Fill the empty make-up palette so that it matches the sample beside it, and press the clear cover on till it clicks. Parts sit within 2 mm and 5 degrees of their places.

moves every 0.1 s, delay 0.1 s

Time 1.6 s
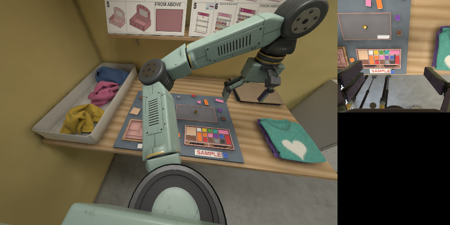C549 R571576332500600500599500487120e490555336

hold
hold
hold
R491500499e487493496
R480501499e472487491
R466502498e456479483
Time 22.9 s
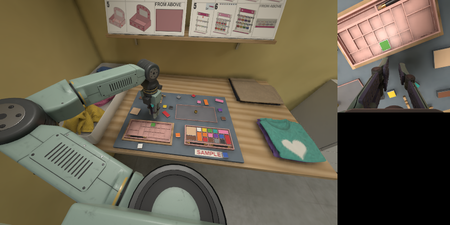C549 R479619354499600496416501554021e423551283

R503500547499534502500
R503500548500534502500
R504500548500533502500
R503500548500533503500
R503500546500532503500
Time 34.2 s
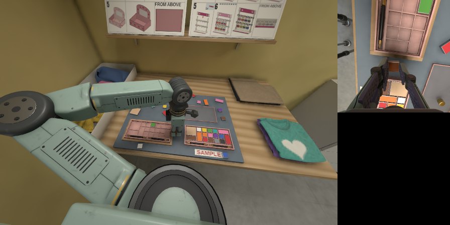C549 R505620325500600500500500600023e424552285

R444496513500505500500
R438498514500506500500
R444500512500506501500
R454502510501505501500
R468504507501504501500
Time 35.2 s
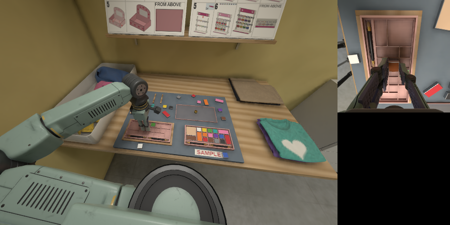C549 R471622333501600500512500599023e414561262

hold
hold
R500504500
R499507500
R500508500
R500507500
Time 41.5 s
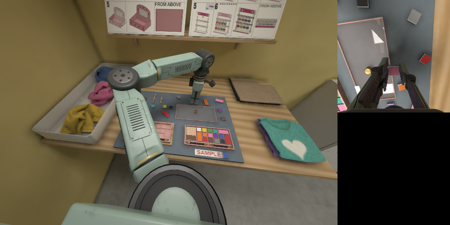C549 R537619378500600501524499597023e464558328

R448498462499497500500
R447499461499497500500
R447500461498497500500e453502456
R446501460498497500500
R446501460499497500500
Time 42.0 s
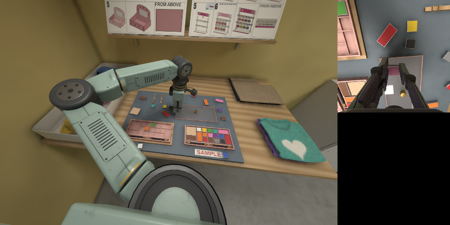C549 R507619356501600501518499598023e433556303

R446500460499497501500
R450500463499497501500
R453501466499497500500
R461502472499498500500
R470503478
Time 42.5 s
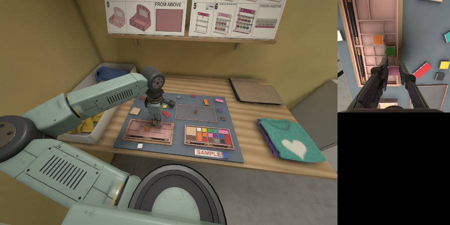C549 R482619337501600501513499599023e417558273

R479504485499499501500
R487505491
R493507495
R497508498
R500505500
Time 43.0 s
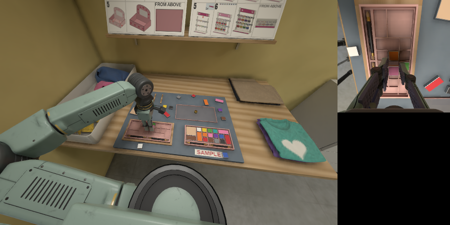C549 R475622332500600500513500599023e415560265

hold
R500500500
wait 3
R500503500
R499506500500499500500
R500506500
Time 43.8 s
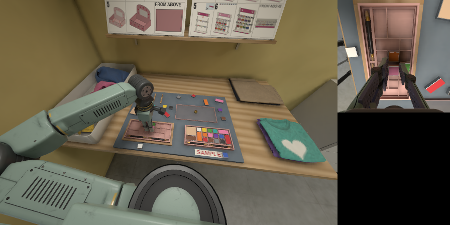C549 R475623332500600500513500599023e415561265

R500504500
R500502500
hold
hold
R500500500500500500510
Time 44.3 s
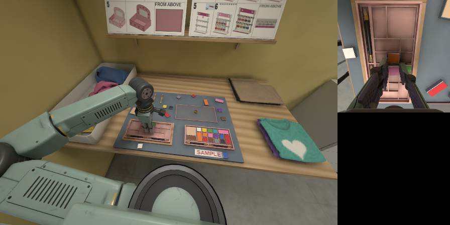C549 R475625332500600500512500599023e415562265

R500500500500500500506
hold
hold
R500498501
R500490501
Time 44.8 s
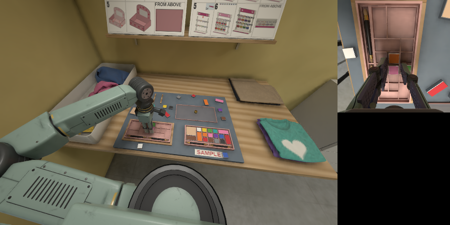C549 R475625332500600500512500599029e415562265

R501483500500500500508
R508486502
R517493506
R529498510
R540499513
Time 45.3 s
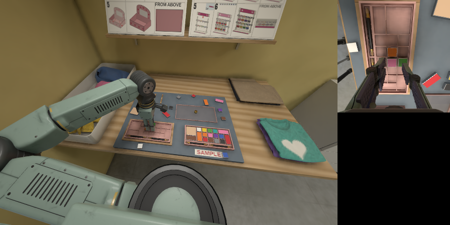C549 R480619334500600500512500599037e417558272

R550499516
R556499518
R560500519
R559500519500500499500
R560500520
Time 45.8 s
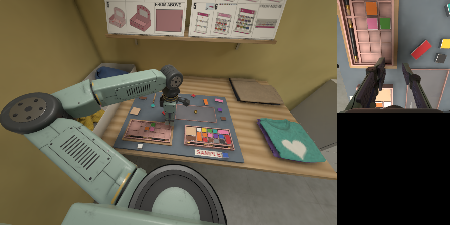C549 R505619342500600500512500599037e428554295

R560500520
R560500520
R560500520
R558500519
R559500519
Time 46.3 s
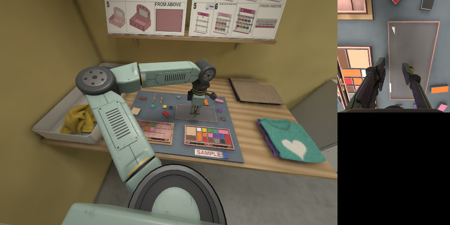C549 R537619352500600499512501599037e453552320

R560500520
R559500520
R553501518
R548501517
R538502514
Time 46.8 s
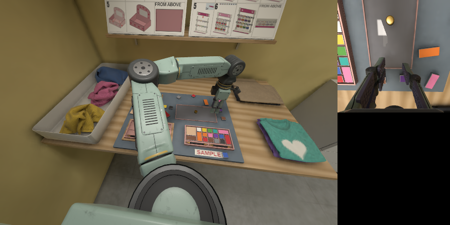C549 R568619362500600499512501599037e482554334

R527504510
R517505507
R510506504
R504507502
R501507501
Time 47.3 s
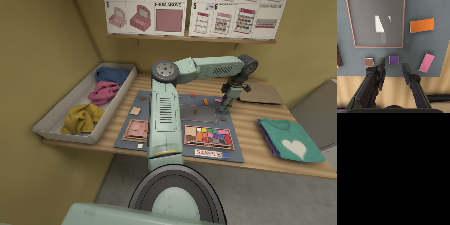C549 R582621367500600499512501599037e497557337

R499504501
hold
hold
R500500500
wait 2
R500504499500499500500
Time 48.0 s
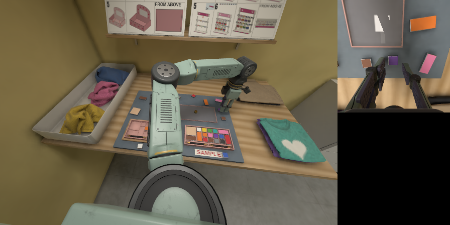C549 R582623367501600500512500599037e496558337

R500508499
R499509499500499501500
R500508500
R500506500
R500504500
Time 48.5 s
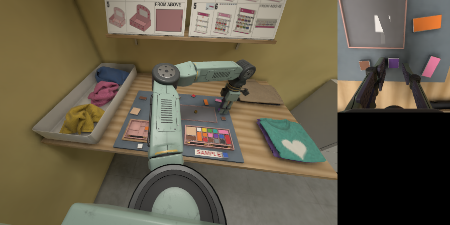C549 R582627367500600500510500599037e497559337

hold
hold
hold
R500500500500500500463
hold
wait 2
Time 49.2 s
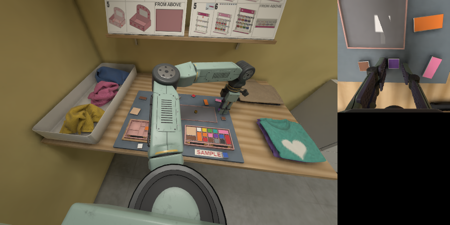C549 R582627367500600500510500599032e497560337

hold
hold
hold
hold
R500495500
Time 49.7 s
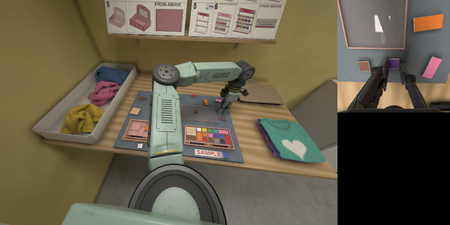C549 R582627367500600500510500599023e497560337

R500486500
R495482498
R488485495
R477490491
R465493488
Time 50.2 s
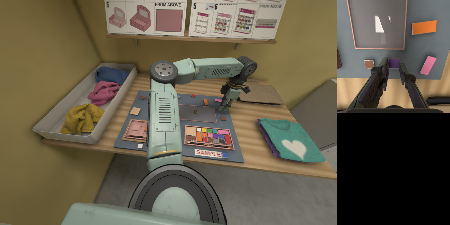C549 R580621366500600500510500599023e494556336

R454495483
R446497480499500500500
R441499478
R439500477
R439500476
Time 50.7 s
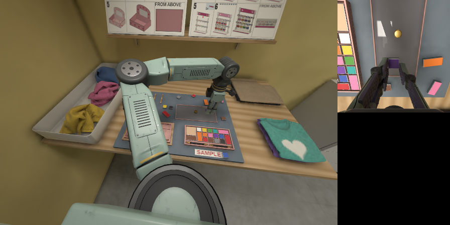C549 R555619357501600501510499599023e468552329

R439500476
R440500477
R439500478499501501500
R439500477
R438501477
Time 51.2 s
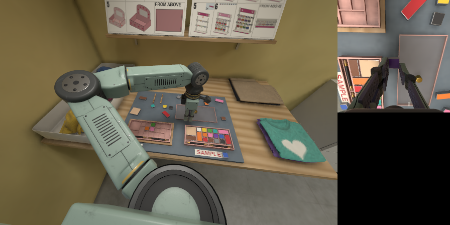C549 R523619344500600500511500599023e440552309

R443501479499500500500
R447501480
R456501483
R466503487
R476504492
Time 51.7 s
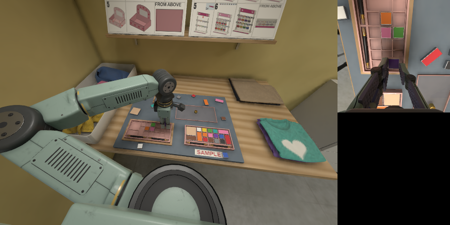C549 R494619333501600500511500599023e421555280

R485505495
R492506497e496508493
R497507499e498508499
R500506500e499504501
hold
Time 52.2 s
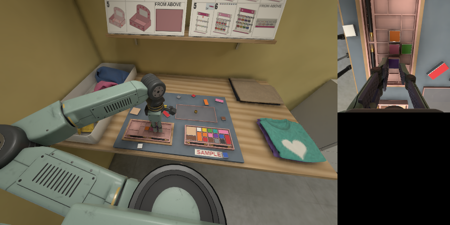C549 R487622331500600499511501599023e417559273

hold
hold
R500503501500501500500
R500507501
R500508501501501500500
R500507500
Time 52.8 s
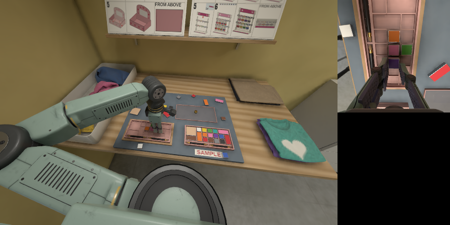C549 R487624331500600499512501599023e417560273

hold
hold
hold
hold
R500500500500500500510
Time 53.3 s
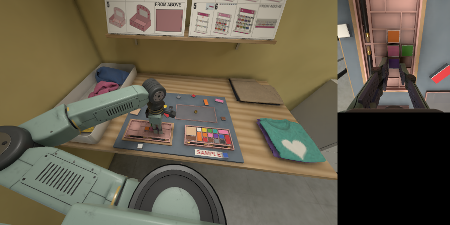C549 R487626331500600500513500599023e417561273

R500500500500500500506
hold
hold
R500495500
R500486500
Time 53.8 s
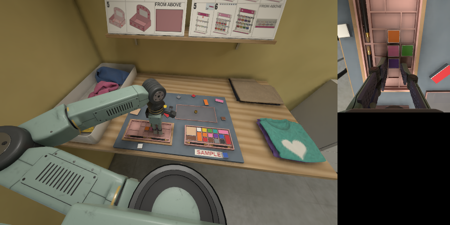C549 R487625331500600500513500599029e417560273

R504482499500502500508
R512488496500506500500
R523493492499512500500
R534496488499518500500
R544497484500523500500
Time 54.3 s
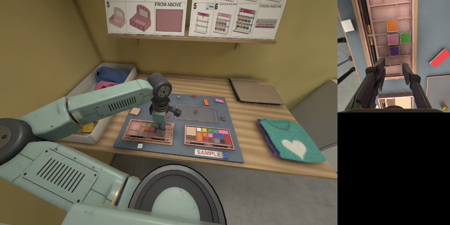C549 R494619328500600500525500597037e418558276

R553499480500527500500
R559499478500531500500
R558500477500531500500
R559500475499531499500
R557500474499530499500
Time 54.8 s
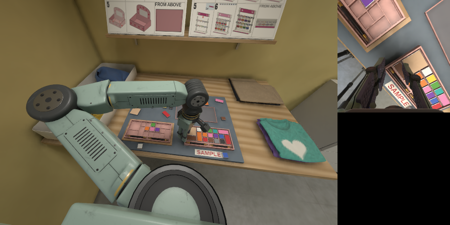C549 R523619317499600500570500571037e432555300

R557500473500531499500
R556501472500531500500
R553501472499529500500
R548501474499527499500
R540501478500523499500
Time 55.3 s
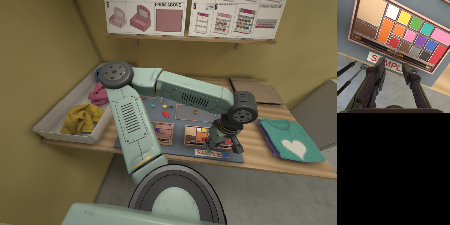C549 R554619301499600500598501518037e469552329

R531502483500517499500
R522504488499512499500
R514506493499507499500
R507506497500503499500
R502507499
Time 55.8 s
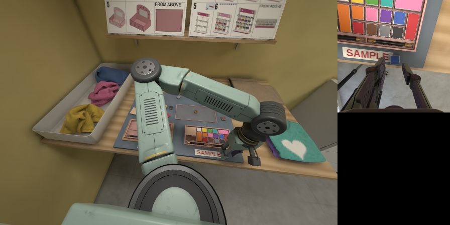C549 R565622295499600500600501498037e484553334

R500506500
R500503500500500500500
hold
hold
hold
R499503500
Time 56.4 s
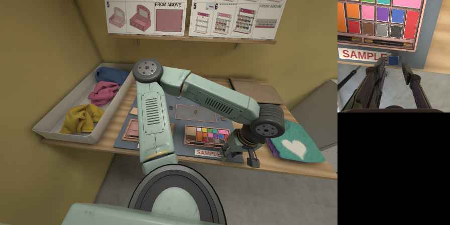C549 R565623295499600500600501498037e484554334

R499507500500499499500
R500509501
R500508501
R500506500
hold
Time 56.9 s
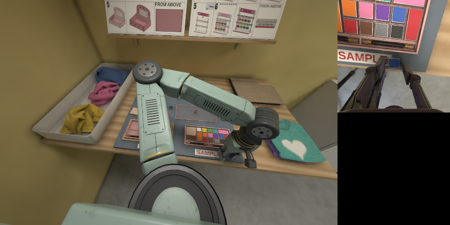C549 R565627296500600500600500499037e483556335

R500502500
hold
R500500500
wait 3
R500500500500500500463
hold
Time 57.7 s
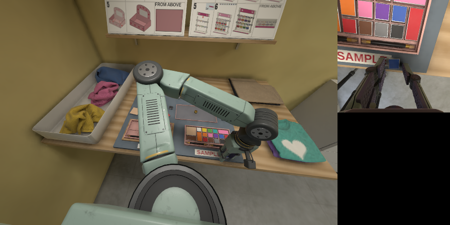C549 R565627296500600500600500499037e484556335

hold
hold
hold
hold
hold
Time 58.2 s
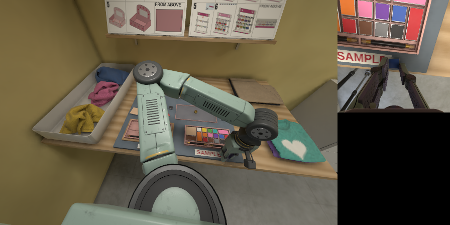C549 R565627296500600500600500499024e484556335

hold
R500495500
R500486500
R496482502500497500500
R490485505500493500500
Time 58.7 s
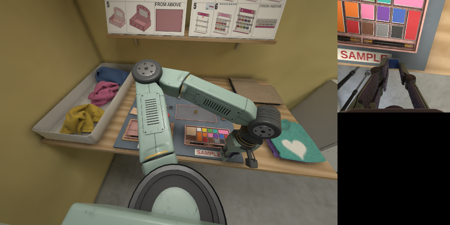C549 R565623296500600500600500499023e483555334

R481491511500488500500
R471494516500483501500
R461495521499477501500
R453497525500472500500
R450499527500470500500
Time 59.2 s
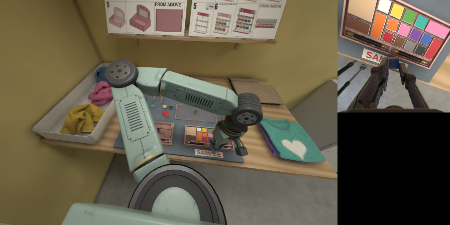C549 R548619305501600500594500535023e459553324

R448500526500469501500
R448500525500469501500
R448500525500469501500
R447500525500469501500
R448501524500470501500
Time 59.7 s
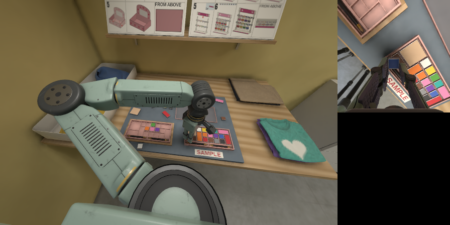C549 R522619317501600499564500577023e435554305

R450501523500471501500
R454501521500473501500
R461501517501478501500
R470502513501483501500
R480504509500488501500
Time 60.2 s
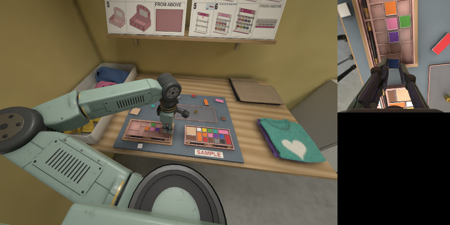C549 R498619328501600500521500598023e421556282

R488505506500493500500
R494506503500497500500
R498506501
R500505500
hold
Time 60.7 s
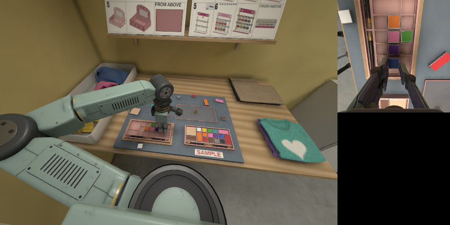C549 R494623330500600499512501599023e419557279

R500501500
hold
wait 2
R500503500501499500500
R500507500
R500508499
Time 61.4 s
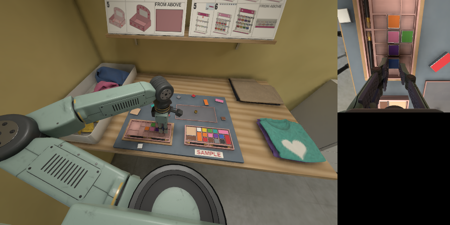C549 R493624330500600500511500599023e419558278

R501507500
hold
R500501500
hold
hold
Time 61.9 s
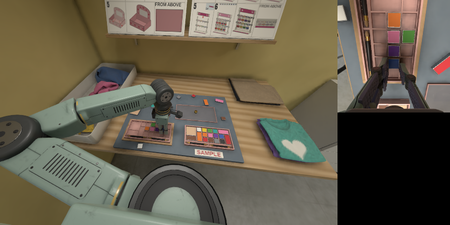C549 R494626330500600500511500599023e419559279

R500500500500500500510
R500500500500500500506
hold
hold
R500495500
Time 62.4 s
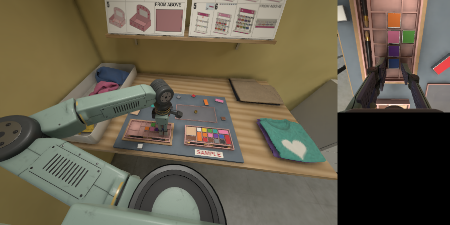C549 R494626330500600500511500599033e419559279

R500486500
R504482503500502500504
R510487508500506500500
R519493516499512501500
R529497523499518501500
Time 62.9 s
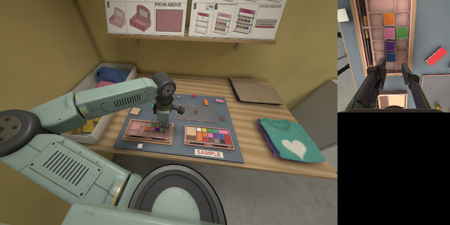C549 R496620332500600500517500598037e420556281

R538498530500522500500
R545498536501526499500
R548499539500529500500
R549500539500530500500
R550500540501530500500
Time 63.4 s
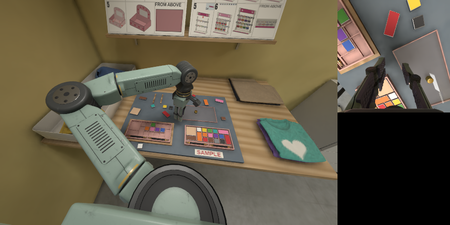C549 R521619352499600499564501577037e441558312

R550500541501530499500
R550500540501530499500
R551500541501531499500
R547501538502529500500
R542501534502526500500
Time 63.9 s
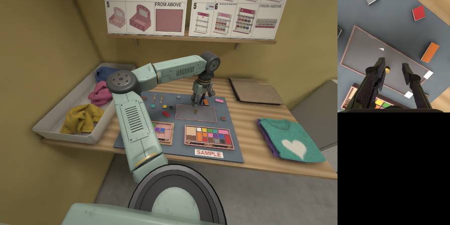C549 R548619373499600499595501532037e468562331

R536502530501522499500
R528503524501517499500
R519504517501511500500
R511505510501507500500
R505507505
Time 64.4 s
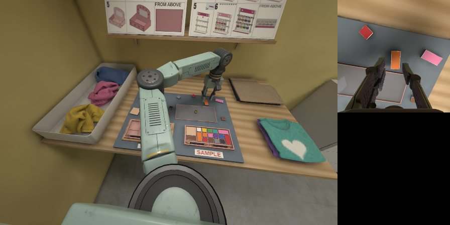C549 R561620384499600499600501505037e484564336

R501508502501501499500
R500506501
hold
hold
hold
R499503500500501500500
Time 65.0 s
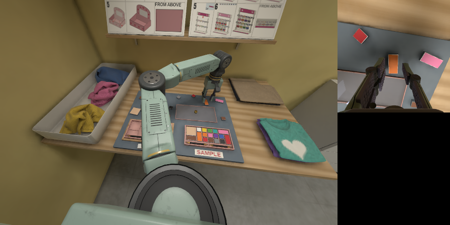C549 R562623385500600500600500503037e485566337

R499507499
R499509499500501500500
R500508500
R500506500
R500504500
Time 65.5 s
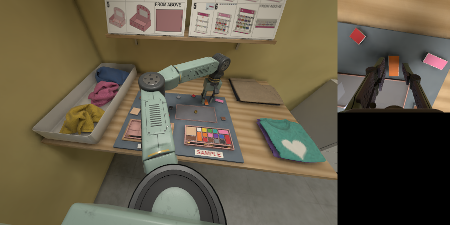C549 R561627384500600500600500502037e485567337

hold
hold
hold
R500500500500500500463
hold
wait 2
